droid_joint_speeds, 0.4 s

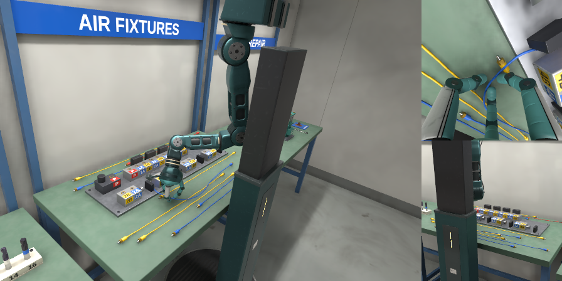R joints -44 -19 104 33 -75 105, 190 168 19, 4 -10 -99, 40 -91 10, 22, tips 0 -19 152, 17 10 152, -16 9 153. Torso joints 832. Base. Camera -421 887 730, 48 -78 -41, -82 -57 12

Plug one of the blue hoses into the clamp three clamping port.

[0.00, 0.00, -0.02, 0.00, 0.01, 0.00, 0.87, 0.000, 0.006, -0.001, -0.005, -0.003, 0.000, 0.007, -0.005, 0.000, 0.000, 0.000, 0.000, 0.000]
